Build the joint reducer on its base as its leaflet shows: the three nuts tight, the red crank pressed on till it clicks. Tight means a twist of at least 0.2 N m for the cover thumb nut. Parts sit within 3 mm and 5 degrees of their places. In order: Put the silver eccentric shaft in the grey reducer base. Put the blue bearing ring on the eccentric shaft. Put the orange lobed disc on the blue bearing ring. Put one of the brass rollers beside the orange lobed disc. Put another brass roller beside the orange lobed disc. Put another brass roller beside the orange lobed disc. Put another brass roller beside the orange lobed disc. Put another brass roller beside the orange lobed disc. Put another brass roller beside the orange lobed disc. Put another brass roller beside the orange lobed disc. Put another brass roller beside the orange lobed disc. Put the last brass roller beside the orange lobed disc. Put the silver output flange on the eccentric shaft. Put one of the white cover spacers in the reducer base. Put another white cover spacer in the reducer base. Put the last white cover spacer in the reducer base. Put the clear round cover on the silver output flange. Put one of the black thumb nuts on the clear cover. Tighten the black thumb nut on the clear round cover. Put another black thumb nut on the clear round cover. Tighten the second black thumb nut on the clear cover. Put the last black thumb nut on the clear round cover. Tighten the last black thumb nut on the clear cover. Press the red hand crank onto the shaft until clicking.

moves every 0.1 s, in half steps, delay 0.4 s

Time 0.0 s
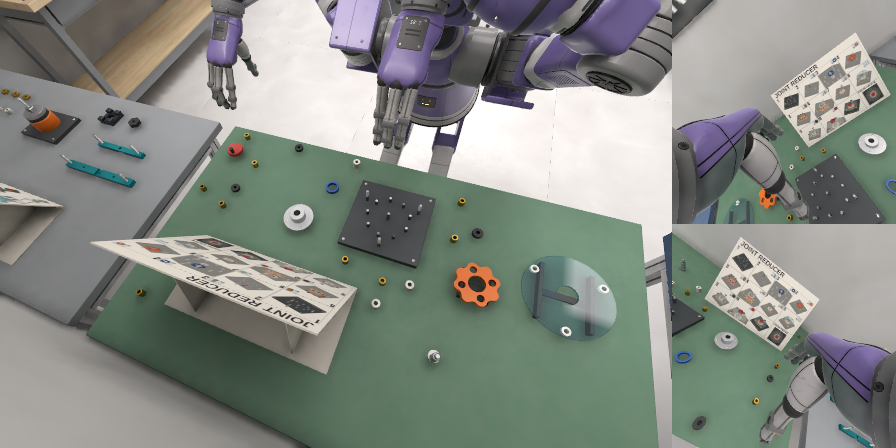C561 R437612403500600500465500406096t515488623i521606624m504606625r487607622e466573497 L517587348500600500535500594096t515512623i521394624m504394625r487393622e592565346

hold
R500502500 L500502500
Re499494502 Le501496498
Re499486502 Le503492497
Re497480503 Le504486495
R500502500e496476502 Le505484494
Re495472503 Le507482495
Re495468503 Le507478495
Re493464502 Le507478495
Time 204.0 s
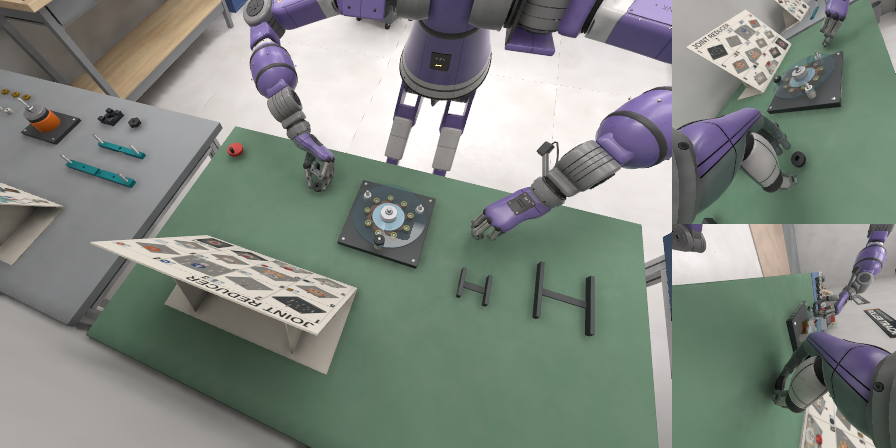C561 R475669372482574435596500474009t516530624i516564625m507545564r490542556e441613476 L578662332500600500594500533035t515478624i524428625m506429625r490460566e661587372

Rt502510498i501490497m500500499r500501500
Rt500503499i500497499m500500499r500501500
Rt500499500i500501500m500500501r500499500
Rt500499500i500501500m500500501r500499500
Rt500498500i500502500
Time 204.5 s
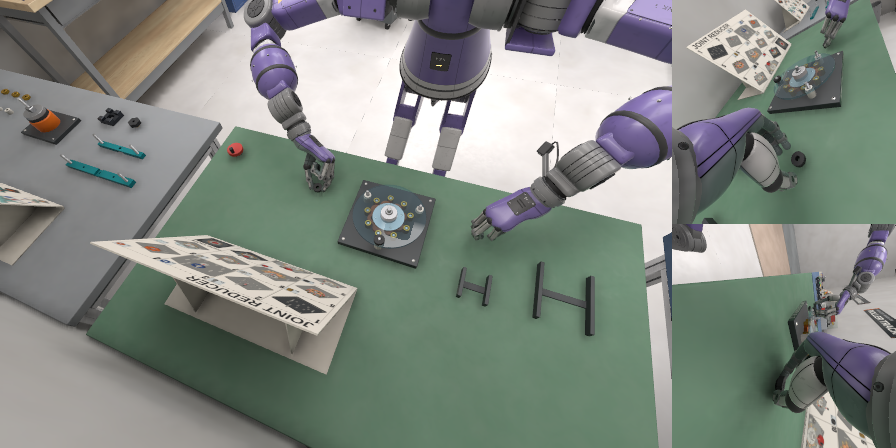C561 R475670372482574435596500474009t516530624i516564625m507545564r490542556e441614476 L578662332500600500594500533035t515478624i524428625m506429625r490460566e661587372

Rt500498500i500502500
Rt500494500i500506500m500500501r500500502
Rt500492500i500507500m500499505r500499505
Ri500507500m500500506r500499506
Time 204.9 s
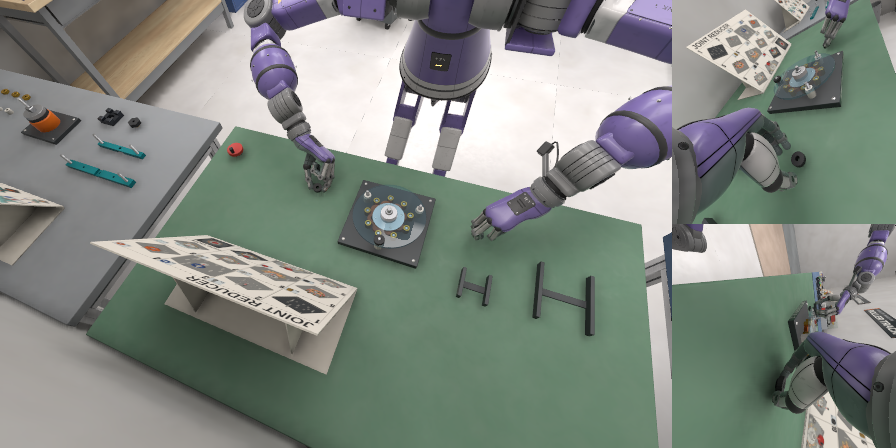C561 R475670372482574435596500474012t515529624i515566625m507545564r490542556e441614476 L578662332500600500594500533035t515478624i524428625m506429625r490460566e661587372

Rm500500506r500499506
Ri500501500m500500505r500499505
Rm499499504
Rr500500502
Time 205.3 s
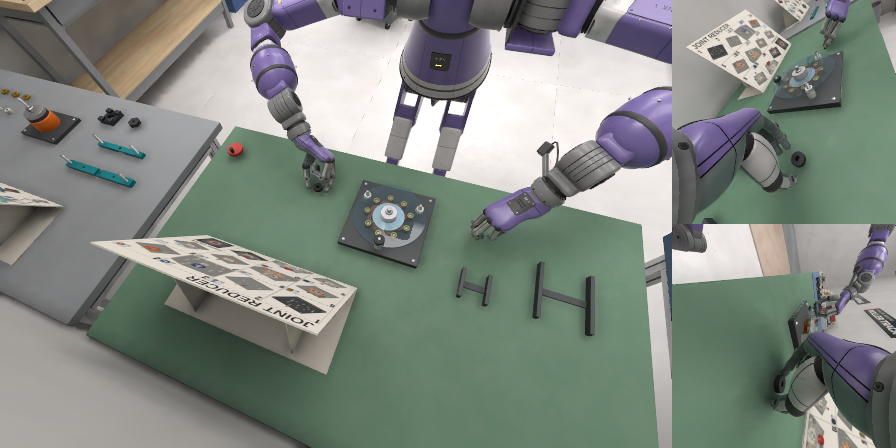C561 R475670372482574435596500474021t515522624i515572625m507544567r490541559e441614476 L578662332500600500594500533035t515478624i524428625m506429625r490460566e661587372

R500498500
R500494500500502500500m500500501r500500501
R500484500504504498500
R500474497510506498500
R500472497515510495500
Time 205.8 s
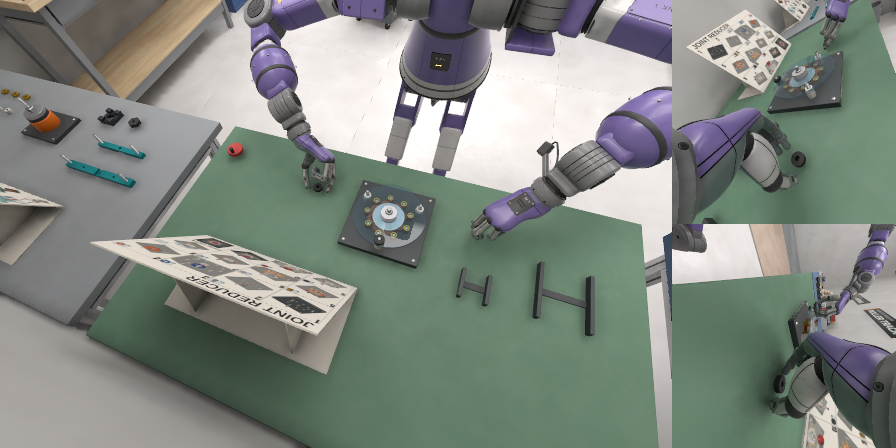C561 R475670372482574435596500474024t515520624i515575625m506543573r490540565e441614476 L578662332500600500594500533035t515478624i524428625m506429625r490460566e661587372

R501478496519514493500
R501484496523516491500
R501488496525516490500
R500492494523516488500
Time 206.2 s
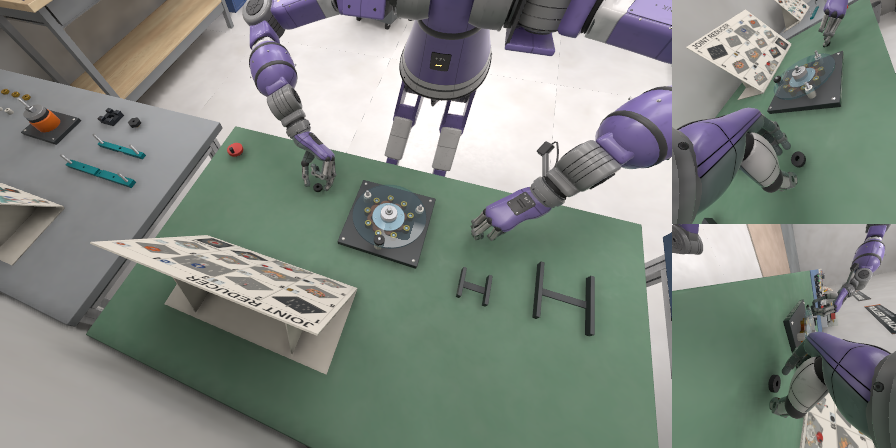C561 R475667372481577438596500471024t515520624i515574625m506543574r490540566e441612476 L578662332500600500594500533035t515478624i524428625m506429625r490460566e661587372

R498494496523518488500
R498494496525518487500
R500496494525518487500
R500496494525518487500
